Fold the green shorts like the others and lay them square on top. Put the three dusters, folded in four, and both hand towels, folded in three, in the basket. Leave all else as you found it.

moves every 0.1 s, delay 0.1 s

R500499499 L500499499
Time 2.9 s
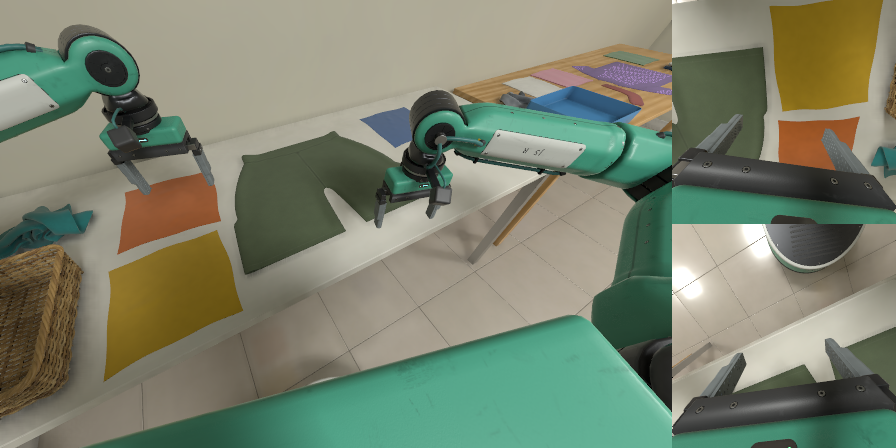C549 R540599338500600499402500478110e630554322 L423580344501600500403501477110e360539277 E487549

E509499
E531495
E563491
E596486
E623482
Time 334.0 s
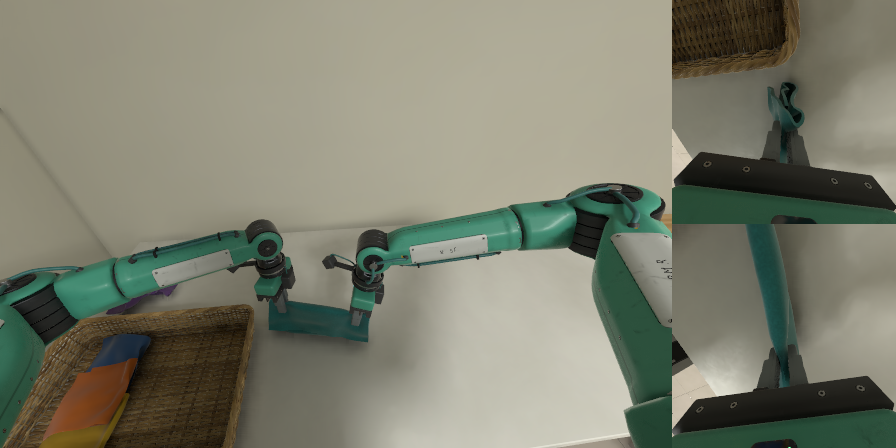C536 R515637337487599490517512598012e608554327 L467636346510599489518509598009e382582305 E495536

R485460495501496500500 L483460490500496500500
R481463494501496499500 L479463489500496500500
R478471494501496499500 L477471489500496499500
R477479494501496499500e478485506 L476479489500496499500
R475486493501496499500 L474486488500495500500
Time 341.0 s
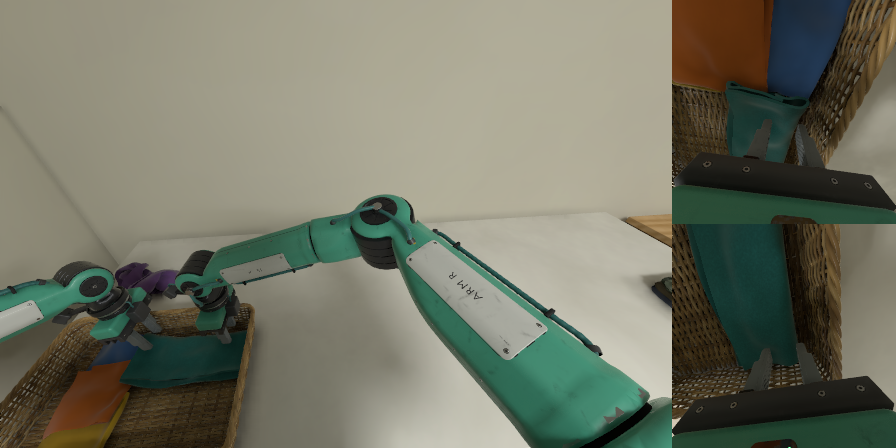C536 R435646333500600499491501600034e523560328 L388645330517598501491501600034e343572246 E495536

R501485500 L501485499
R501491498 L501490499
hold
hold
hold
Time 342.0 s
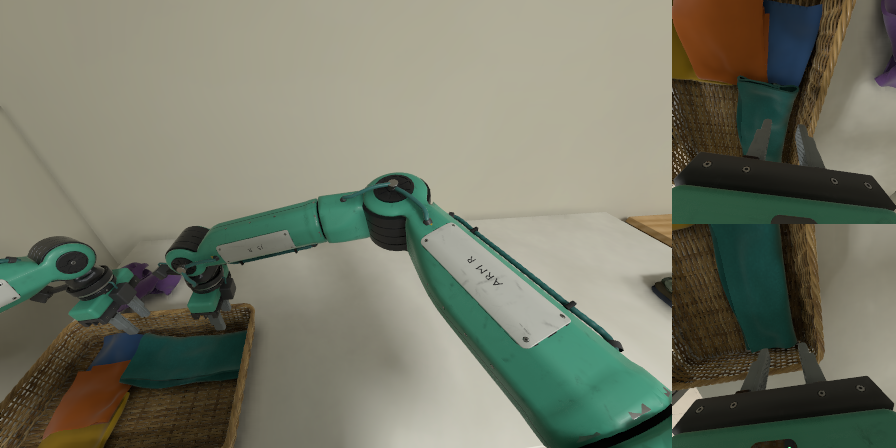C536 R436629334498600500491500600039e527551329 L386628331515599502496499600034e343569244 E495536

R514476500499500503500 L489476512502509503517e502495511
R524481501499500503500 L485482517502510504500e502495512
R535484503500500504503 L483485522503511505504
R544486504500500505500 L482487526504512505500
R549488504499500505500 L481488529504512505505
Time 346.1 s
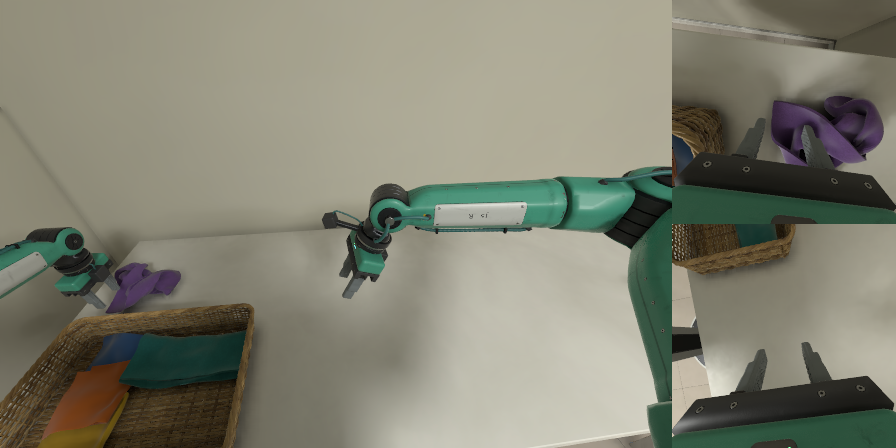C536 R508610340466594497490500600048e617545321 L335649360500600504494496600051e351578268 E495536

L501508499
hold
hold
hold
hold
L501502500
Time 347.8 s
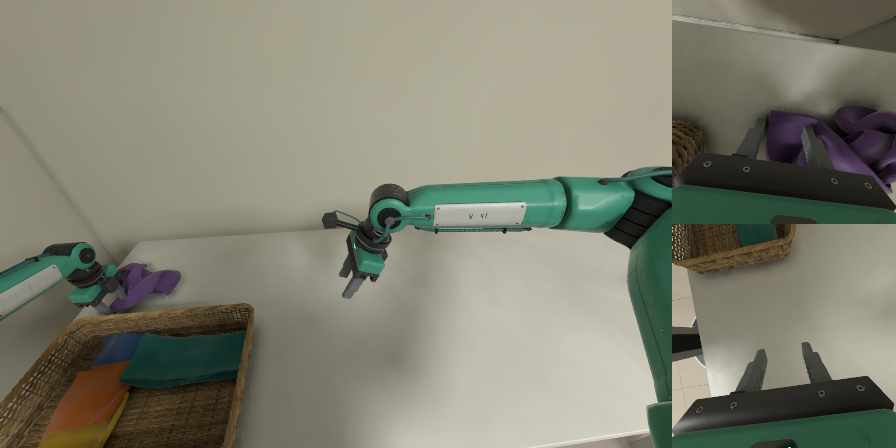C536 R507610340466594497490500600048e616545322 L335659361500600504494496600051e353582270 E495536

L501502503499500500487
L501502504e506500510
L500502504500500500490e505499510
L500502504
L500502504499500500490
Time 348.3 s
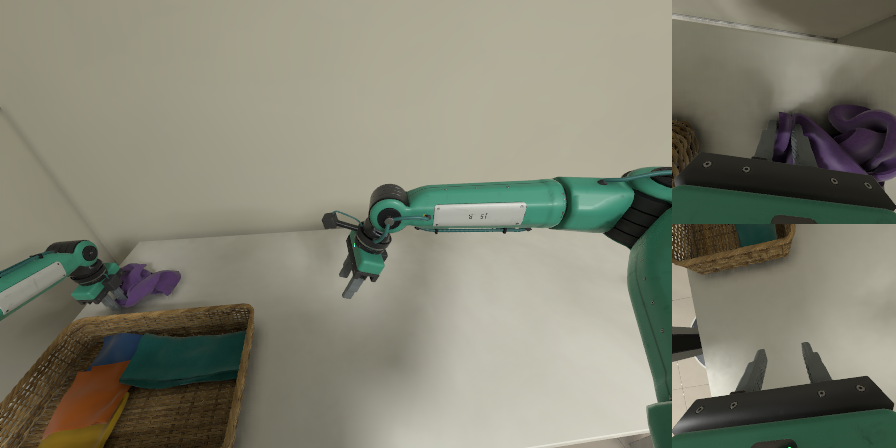C536 R507610340466594497490500600048e616545322 L335659363500600505494495600021e354582273 E495536

L500502505499500500490
L501502504500500500493
L501502504500500501493
L500502503499500501495
hold
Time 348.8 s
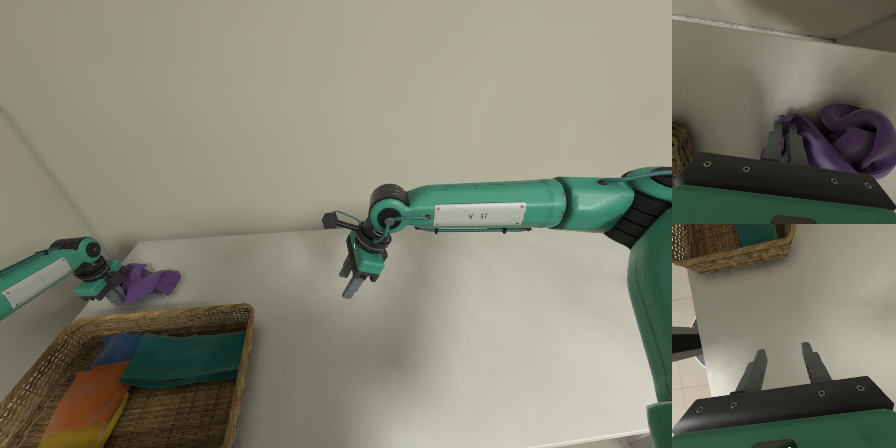C536 R507610340466594497490500600048e616545322 L334659366499600504494496600007e356582276 E495536

L501502500500500500500
hold
L501502499500500500490
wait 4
R501499499 L501491500500500499500
R502499499 L501478501501500499500
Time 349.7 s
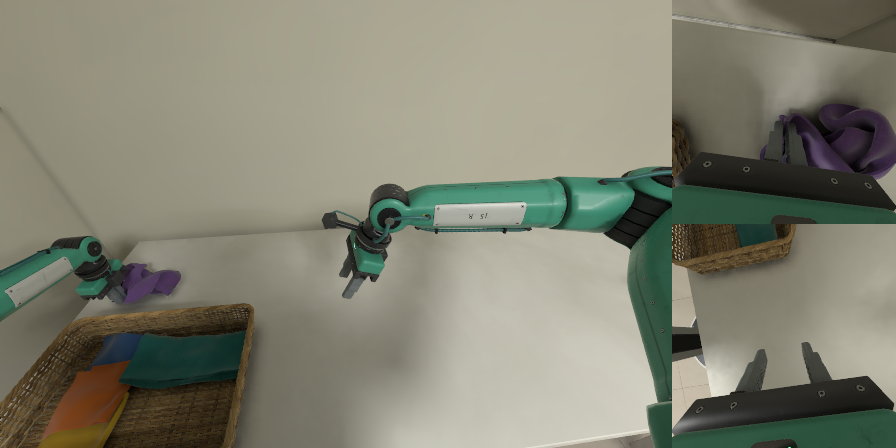C536 R507610340466594497490500600048e616545322 L334659367499600504494496600005e356582277 E495536

R503498500500500501500 L502465501502500499500
R505498499500500502500 L503456501503500499500
R506498499500500502500 L504453502503500498500
R506498500500500502500 L504455503503501498500
R506498501500500503500 L504456503503501498500e497484499
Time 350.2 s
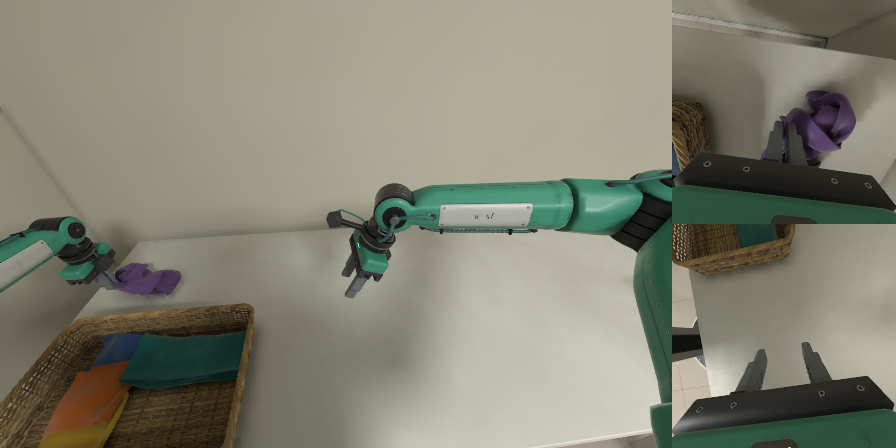C536 R509610340464593497490500600048e619546320 L335641368502600508493492599005e353576273 E495536

R506497501500500503500 L505455503503500498500
R507496500500500503500 L508454503504500498500
R509496500499500504500 L509454503504500497500
R510496501499500504500 L509454502504500497500
R510496502500500504500 L511455503504500497500
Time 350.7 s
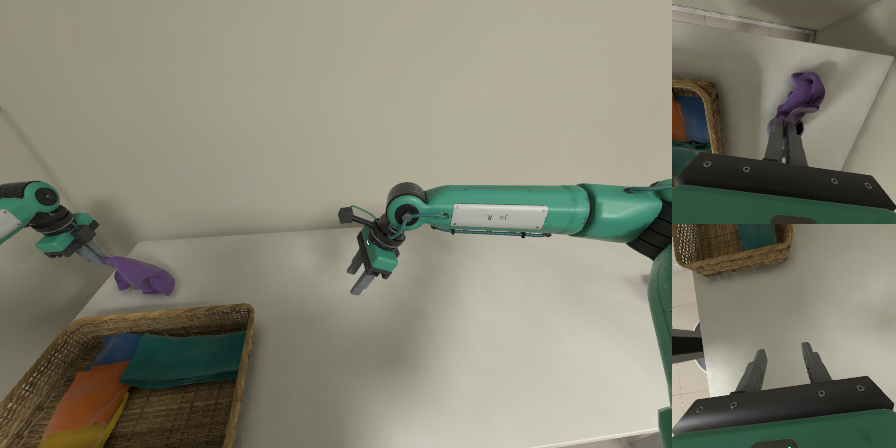C536 R512608341459591496491500600048e624548317 L338617370506599514493486599005e351568270 E495536

R509496501500500504500 L513457503504500497500
R510496501500500504500 L514457503505500497500e500486502
R510496501500500504500 L514458502505500497500
R510496501500500504500 L516458501505500497500
R510496501499500505500 L519459502505500496500
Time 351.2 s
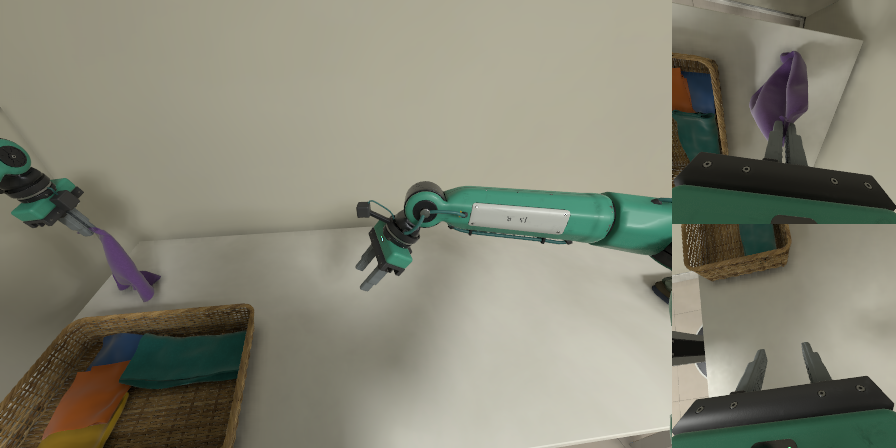C536 R517606343452588496491500600048e631551312 L344593372511597522492479597005e350561270 E495536

R510496502499500505500 L521459503505499496500
R511496502500500505500 L525459503505499496500
R511496501500500505500 L528460503506499496500
R511496501500500505500 L529462502505499496500e503488504
R511495501499500505500 L530464502504499496500e505488508
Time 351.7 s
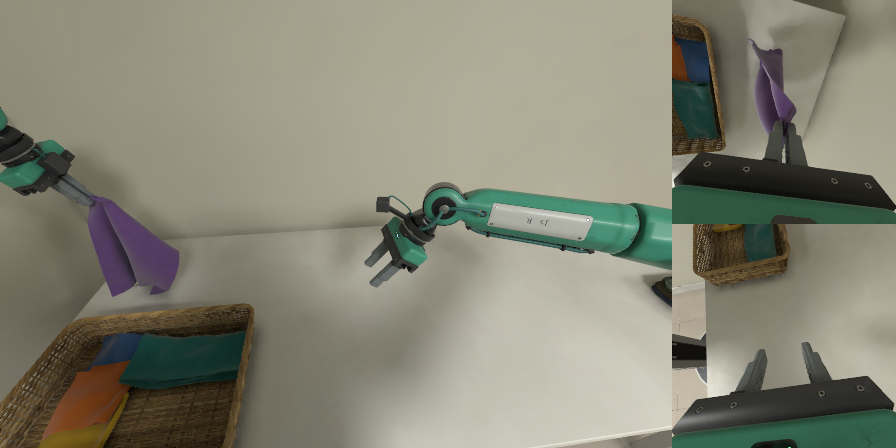C536 R523604344444583495491500600048e637554306 L356571373518593531489470595005e351556271 E495536

R511496502499500505500e509504491 L531467502504499496500e506492510
R510496502500500505500 L532471502503500496500e507495512
R510495502500500505500 L534474502502500496500e508493514
R511496501499500506500 L535476502501500496500e508490512
R511495502500500506500 L538476502501501496500e509489513
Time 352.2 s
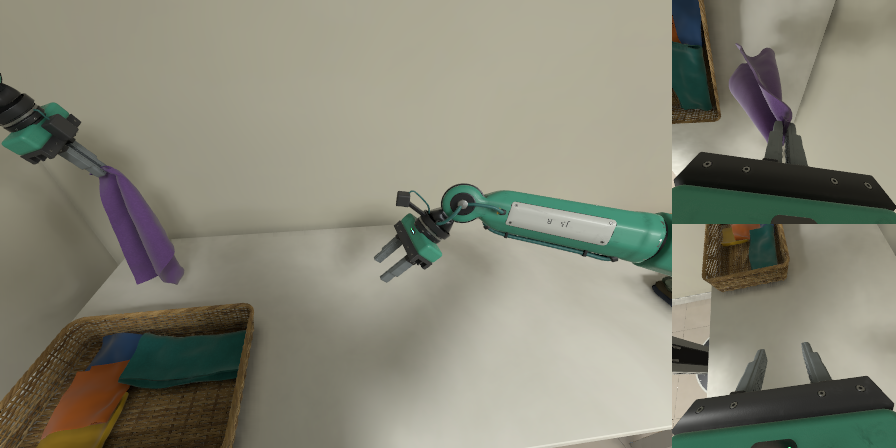C536 R528602345437577494491500600048e642556300 L373554375524590536486466593005e353551275 E495536

R511495501500500505500 L540477501501501496500e510493514
R510495501499500505500 L542479500501501496500
R510495502499500505500 L542480500501500496500
R511495502500500505500 L543482501500500496500
R511495501500500506500 L544483500500501497500
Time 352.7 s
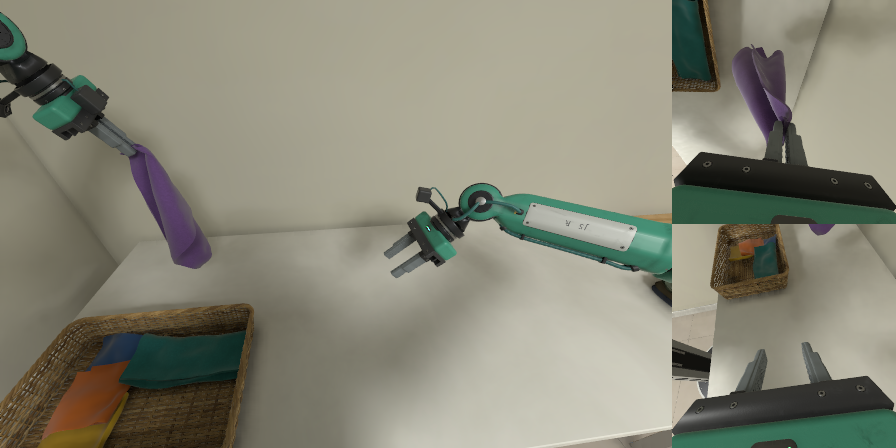C536 R533600347429570493491500600048e647559294 L395543377531588537485466593005e358547282 E495536

R510495501500500506500 L544486500501501497500
R510495501499499505500 L544489499501500497500e512494513
R510495502499500505500 L543493499501500497500e512494513
R509495502500500506500 L543495498500501497500e513497514
R509496502500500506500 L544497497499501497500e514498514
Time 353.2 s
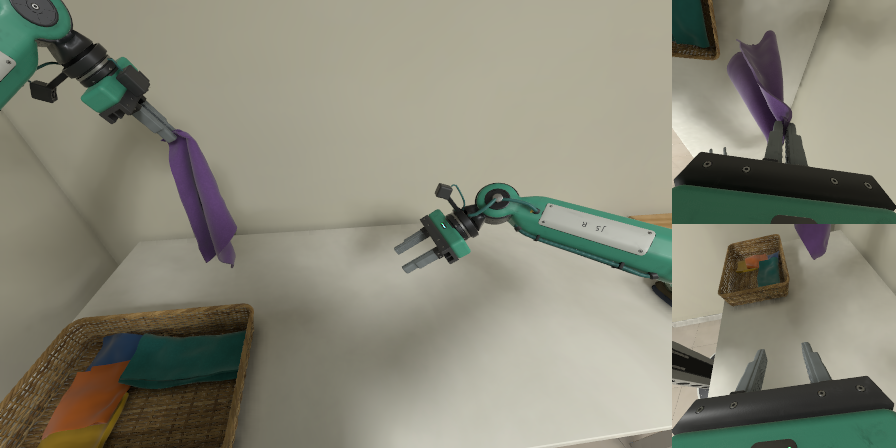C536 R539598348422562493491500600048e650562288 L419537377536586537484467593005e365543290 E495536

R510496502499500505500 L545498495499501497500
R510495502499500505500 L545497493498501498500
R509495502500500506500 L544497492497501498500
R509496501500500506500 L544497490496501497500
R509496501500500505500 L543498489496501497500
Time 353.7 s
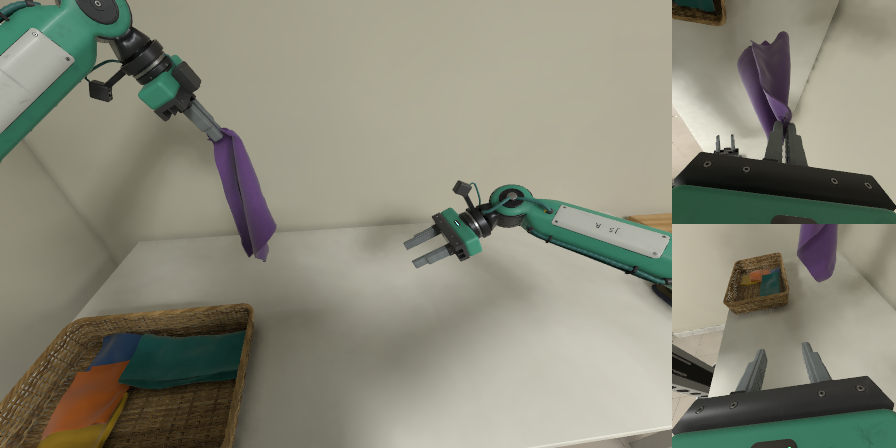C536 R544596350416553492491500600048e652564284 L444535375540586532484471595005e374541299 E495536

R509495502500500505500 L542499487495501497500e519494514
R508495501499500505500 L540499486495502498500
R508496501499500505500 L537499483495502498500
R507496502500500505500 L535501480495501497500
R506496501500500505500 L534502476495501497500
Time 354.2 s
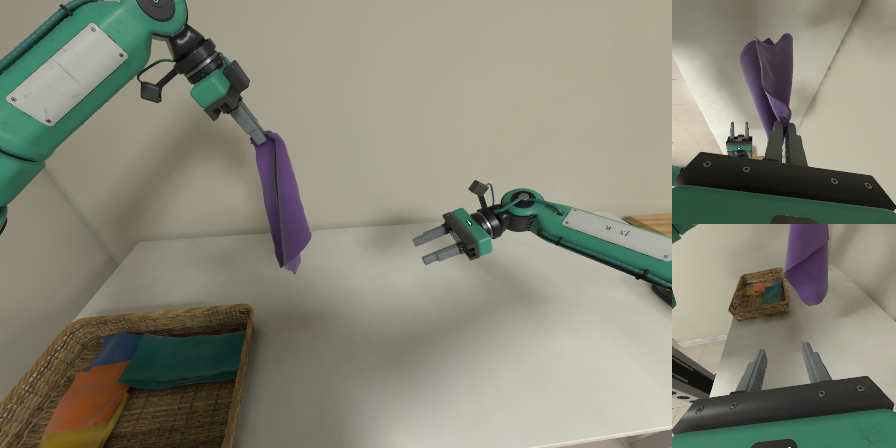C536 R549594351411545492491500600048e654565281 L467535369544586524486481597005e384539306 E495536

R506497500499500505500 L533503472495502498500
R506497500499500505500 L529503470495502498500e510499506
R505497501500500504500 L525503472494501498500e508498504
R502497500500500503500 L518502477495501498500
R501497500500500502500 L512501483497501499500
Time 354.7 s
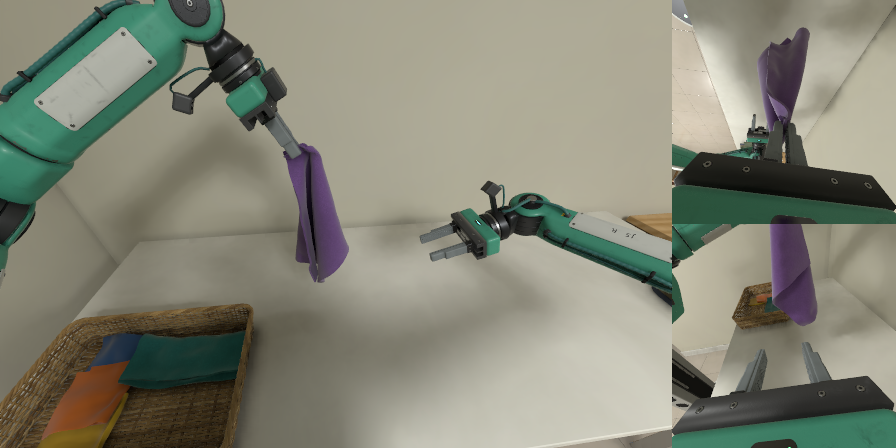C536 R553593353407536491491500600048e655567279 L485537355548586515487490599005e389538310 E495536

L505500490
hold
hold
hold
L499499499499500500500
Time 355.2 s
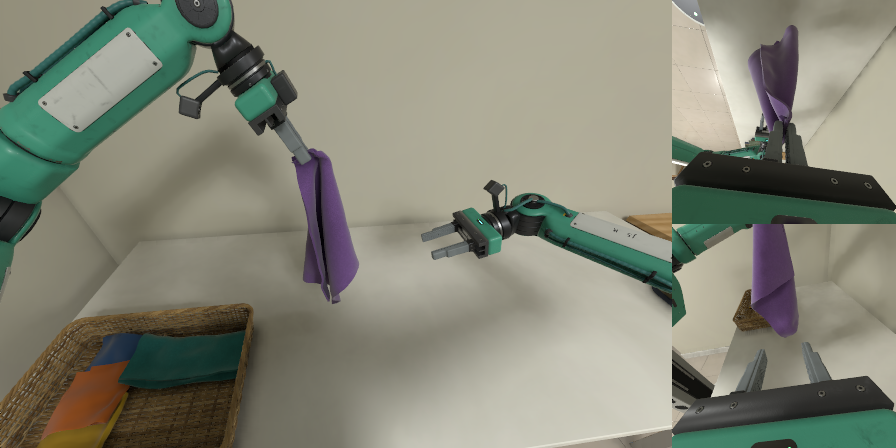C536 R554592353407534491491500600048e655567279 L488537351549586512488493599005e390538310 E495536

hold
R498499498
R497499498
hold
hold
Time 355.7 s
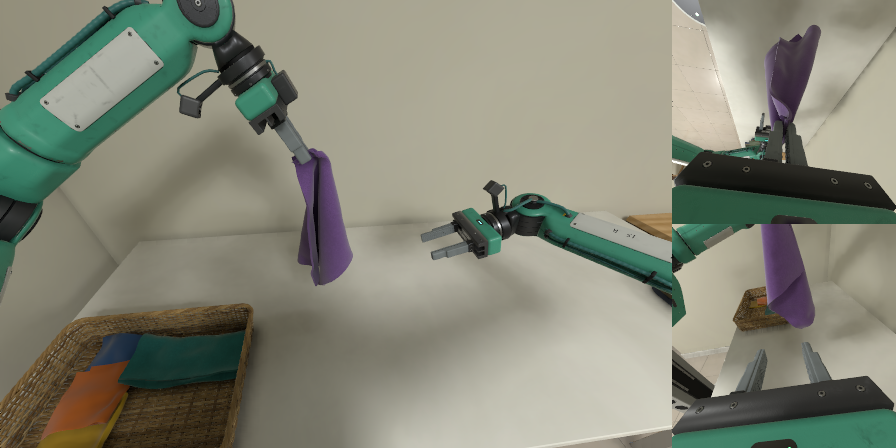C536 R553592353407535491491500600048e655567279 L488537351549587512488493599005e391538310 E495536

hold
hold
hold
hold
hold
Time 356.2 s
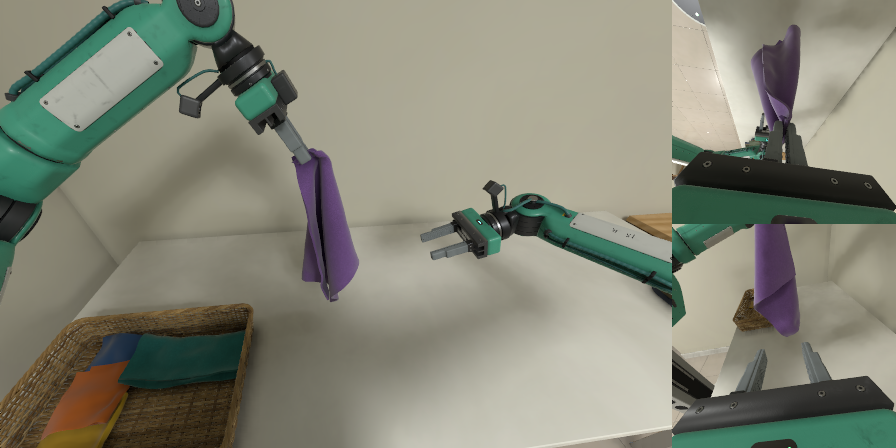C536 R553592353407535491491500600048e655567279 L488537351549587512488493599005e391538310 E495536

hold
hold
hold
hold
hold
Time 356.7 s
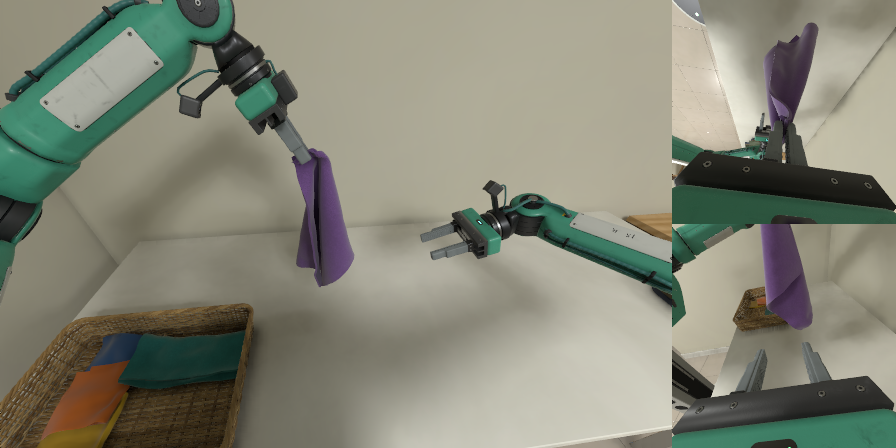C536 R553592353407535491491500600048e655567279 L488537351549587512488493599005e391538310 E495536

hold
hold
hold
hold
hold
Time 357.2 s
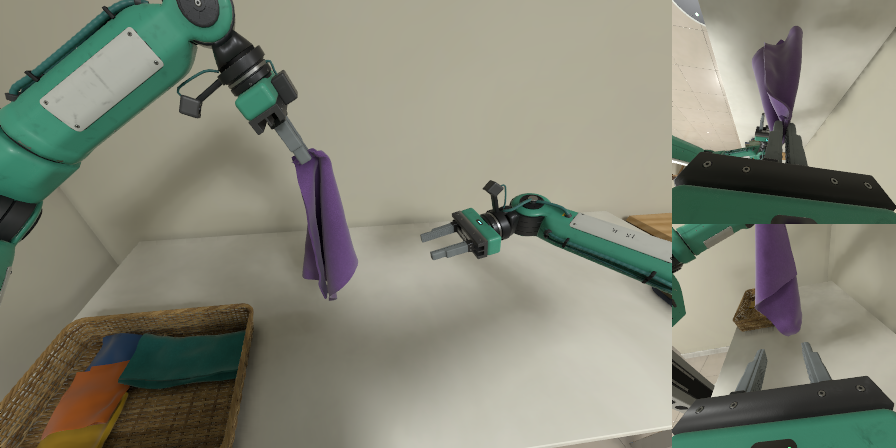C536 R553592353407535491491500600048e655567279 L488537351549587512488493599005e391538310 E495536

hold
hold
hold
hold
hold
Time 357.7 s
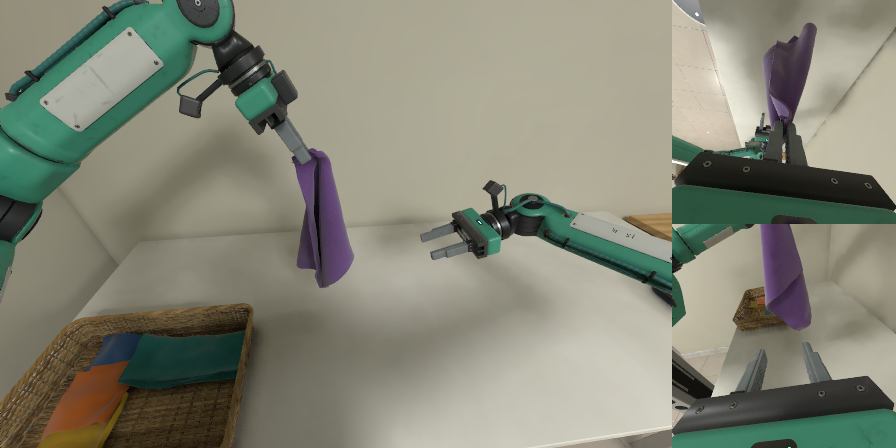C536 R553592353407535491491500600048e655567279 L488537351549587512488493599005e391538310 E495536

hold
hold
hold
hold
hold
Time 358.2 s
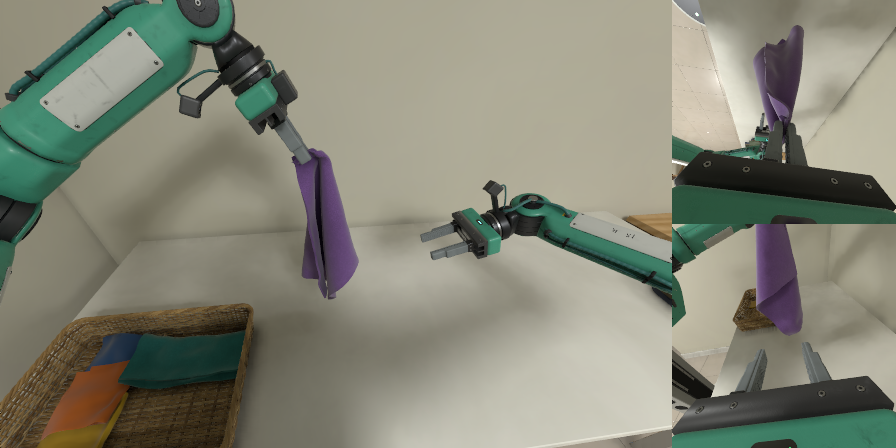C536 R553592353407535491491500600048e655567279 L488537351549587512488493599005e391538310 E495536

hold
hold
hold
hold
hold
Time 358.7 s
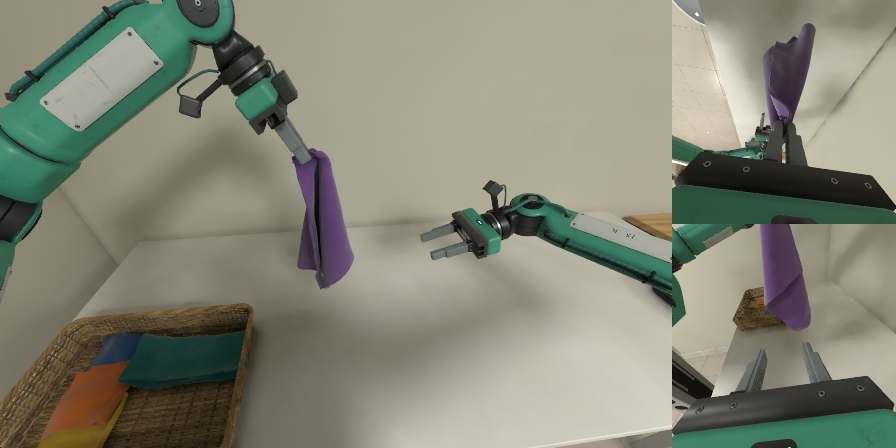C536 R553592353407535491491500600048e655567279 L488537351549587512488493599005e391538310 E495536

hold
hold
hold
hold
hold
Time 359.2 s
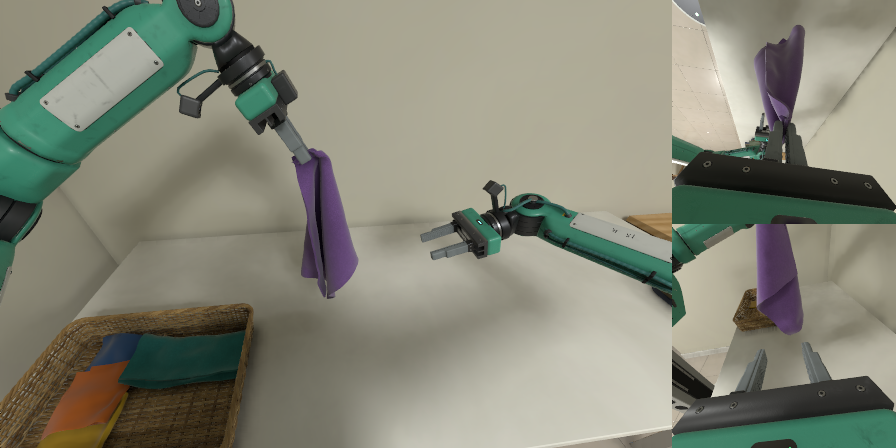C536 R553592353407535491491500600048e655567279 L488537351549587512488493599005e391538310 E495536

hold
hold
hold
hold
hold
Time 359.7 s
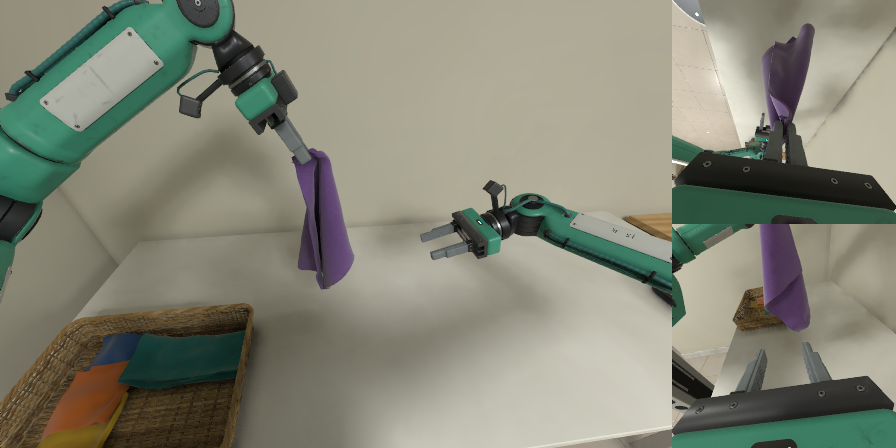C536 R553592353407535491491500600048e655567279 L488537351549587512488493599005e391538310 E495536

hold
hold
hold
hold
hold
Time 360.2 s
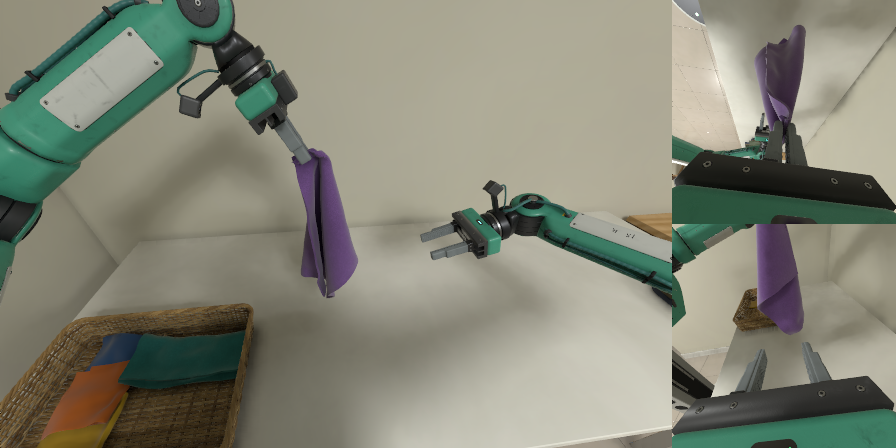C536 R553592353407535491491500600048e655567279 L488537351549587512488493599005e391538310 E495536

hold
hold
hold
hold
hold
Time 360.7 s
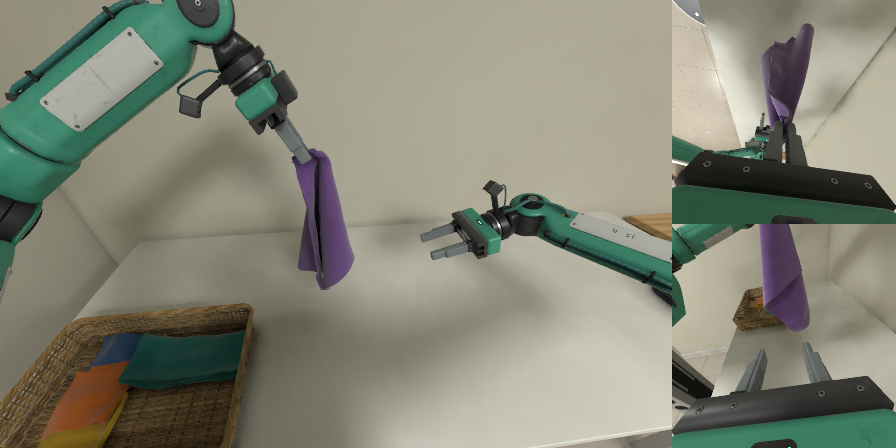C536 R553592353407535491491500600048e655567279 L488537351549587512488493599005e391538310 E495536

hold
hold
hold
hold
hold
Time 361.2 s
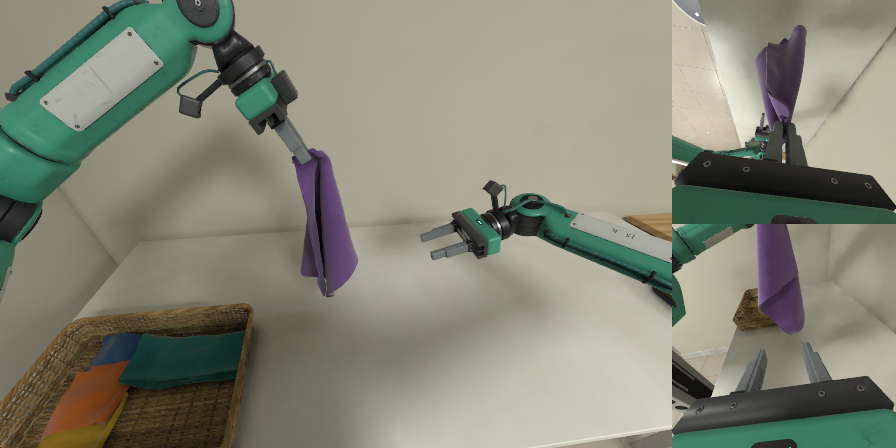C536 R553592353407535491491500600048e655567279 L488537351549587512488493599005e391538310 E495536

hold
hold
hold
hold
hold
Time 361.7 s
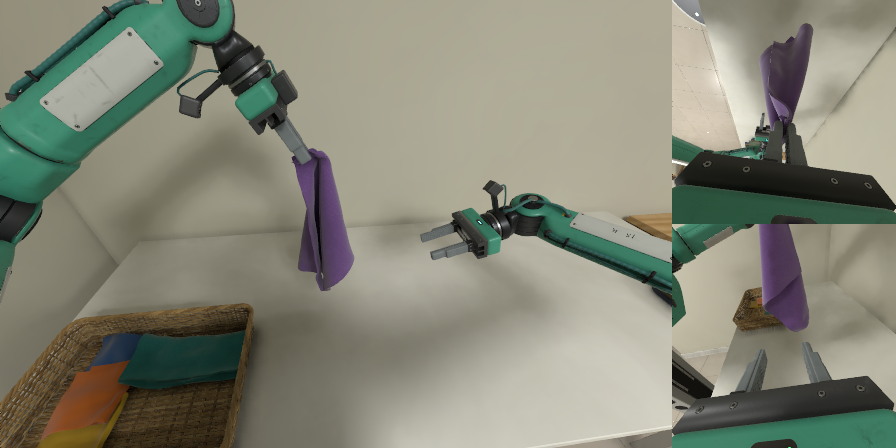C536 R553592353407535491491500600048e655567279 L488537351549587512488493599005e391538310 E495536

hold
hold
hold
hold
hold
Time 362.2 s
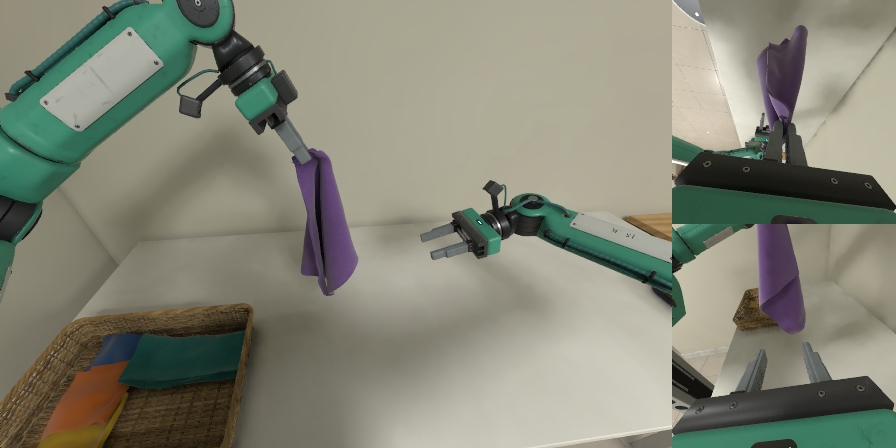C536 R553592353407535491491500600048e655567279 L488537351549587512488493599005e391538310 E495536

hold
hold
hold
hold
hold
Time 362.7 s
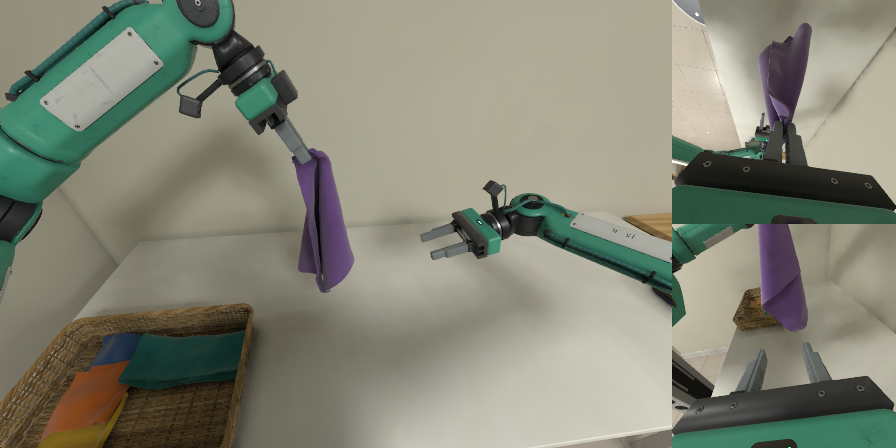C536 R553592353407535491491500600048e655567279 L488537351549587512488493599005e391538310 E495536

hold
hold
hold
hold
hold
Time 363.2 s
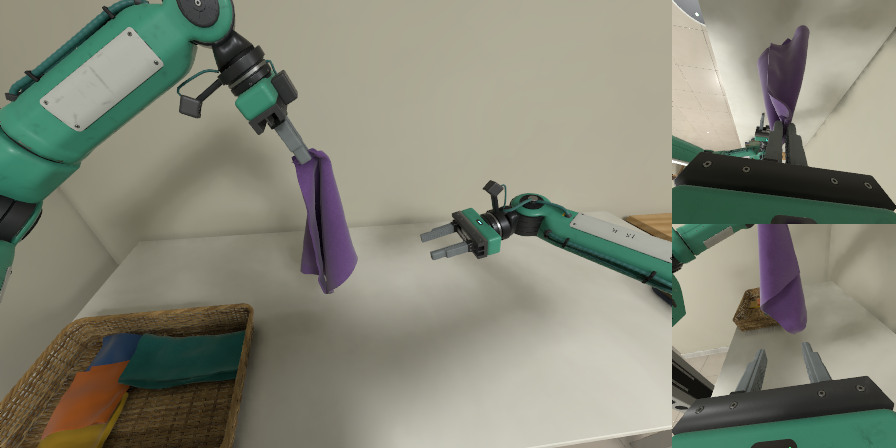C536 R553592353407535491491500600048e655567279 L488537351549587512488493599005e391538310 E495536

hold
hold
hold
hold
L499500497501504500500
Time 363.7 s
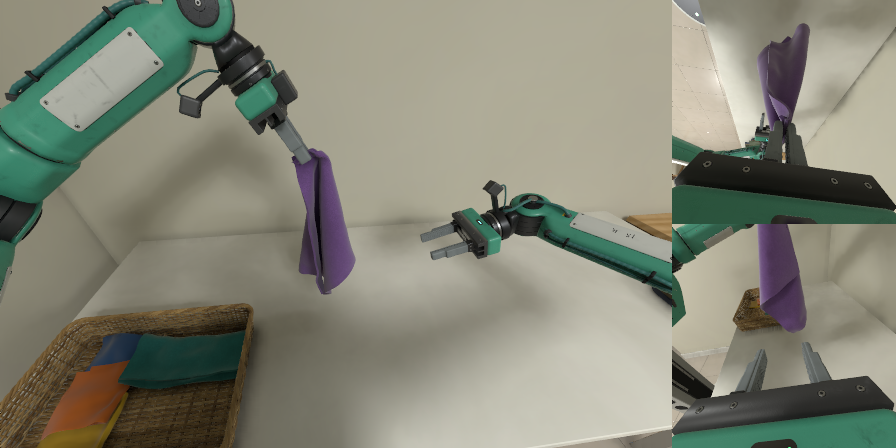C536 R553592353407535491491500600048e655567279 L488537351549587512488493599005e391538310 E495536

L500500497503508501500
L501500496505511502500
L501500496506514502500
L501500496507515502500
L501500496507514502500
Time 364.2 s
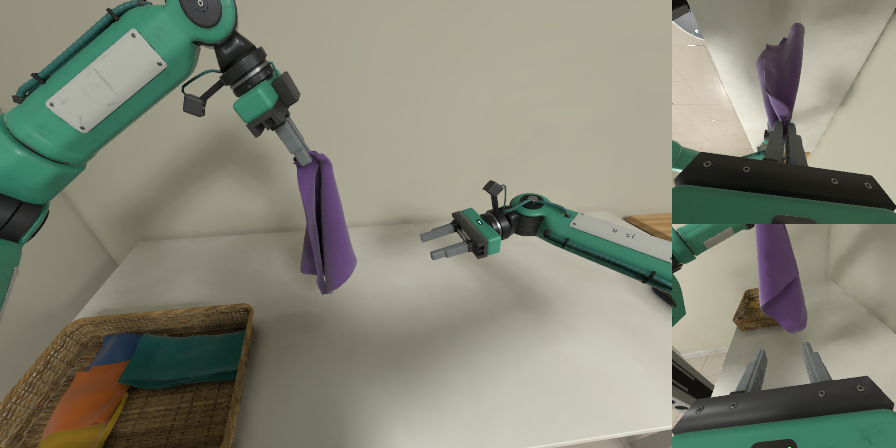C536 R553592353407535491491500600048e655567279 L489538350548587510504486599005e392539311 E495536

R499499499 L501501496507514502500
L502501496507515502500
L502501496507515502500
L502500496506515502500e504499502
L501500496506515502500e503501502
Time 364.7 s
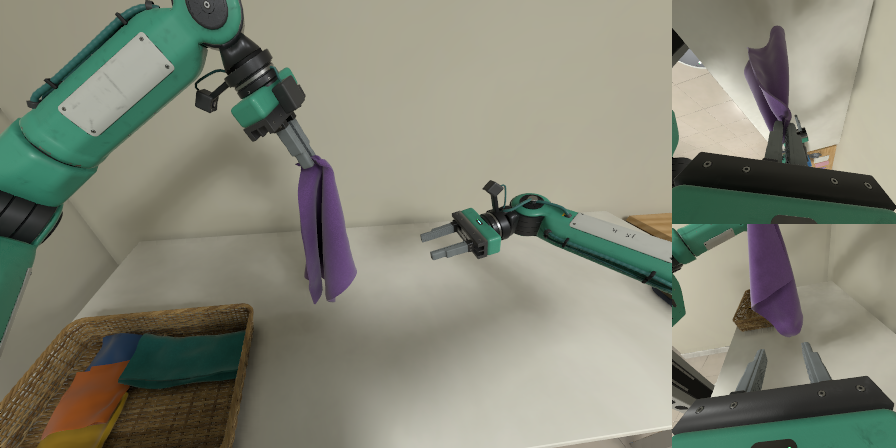C536 R553592353407535491491500600048e655567279 L490539349547588508532475591005e394541313 E495536

L501500496507514502500e504503503
L501502496506514502500e504505503
L502501496506515501500e505503503
L502500496506515501500
L502500496506515501500
